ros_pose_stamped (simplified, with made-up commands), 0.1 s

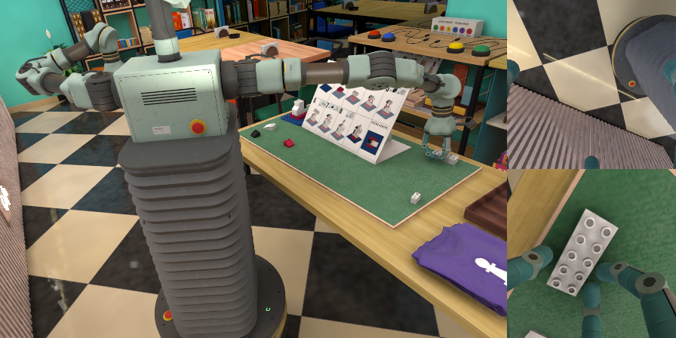R 93 -839 31, -7 -6 -100, -64 77 0, 36, tips 0 -50 147, 12 7 147, -12 7 147. L 343 293 252, 0 0 -100, 0 -100 0, 142, tips 0 82 147, 71 -41 147, -71 -41 147. Base. Camera -985 -262 702, 85 5 -52, 0 -100 -10
right_pose: {position: {x: 0.0935, y: -0.8386, z: 0.0309}, orientation: {x: 0.341, y: -0.939, z: 0.014, w: 0.044}}
right_gripper: {position: 0.0360}
right_thumb: {thumb_x: 0.0000, thumb_y: -0.0502, thumb_z: 0.1469}
right_index: {index_x: 0.0116, index_y: 0.0072, index_z: 0.1469}
right_middle: {middle_x: -0.0122, middle_y: 0.0071, middle_z: 0.1466}
left_pose: {position: {x: 0.3434, y: 0.2934, z: 0.2523}, orientation: {x: 1.000, y: 0.000, z: -0.001, w: 0.000}}
left_gripper: {position: 0.1421}
left_thumb: {thumb_x: 0.0000, thumb_y: 0.0820, thumb_z: 0.1466}
left_index: {index_x: 0.0711, index_y: -0.0410, index_z: 0.1465}
left_middle: {middle_x: -0.0711, middle_y: -0.0410, middle_z: 0.1465}
base: {forward: 0.0000, left: 0.0000, turn_left: 0.000}

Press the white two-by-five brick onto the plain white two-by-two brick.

right_pose: {position: {x: 0.0932, y: -0.8383, z: 0.0297}, orientation: {x: 0.341, y: -0.939, z: 0.014, w: 0.045}}
right_gripper: {position: 0.0362}
right_thumb: {thumb_x: 0.0000, thumb_y: -0.0504, thumb_z: 0.1469}
right_index: {index_x: 0.0115, index_y: 0.0071, index_z: 0.1470}
right_middle: {middle_x: -0.0120, middle_y: 0.0069, middle_z: 0.1466}
left_pose: {position: {x: 0.3433, y: 0.2935, z: 0.2523}, orientation: {x: 1.000, y: 0.000, z: -0.001, w: 0.001}}
base: {forward: -0.0001, left: 0.0000, turn_left: 0.000}
